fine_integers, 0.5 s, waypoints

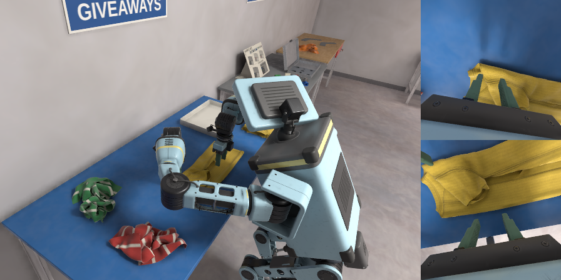R 396 18 929, 1 -1 -100, 1 -100 1, 49. L 551 155 864, -10 0 -99, 1 -100 0, 36. Base. Camera 2 923 1694, 38 -74 -56, -86 -50 8
39633,1778,92934,31358,173,164,4915,55065,15546,86357,-31333,-141,1643,3562,0,0,0

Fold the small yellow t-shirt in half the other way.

39626,1776,92929,31358,172,164,4915,55114,12169,86357,-31342,-134,1635,3562,2,3250,0
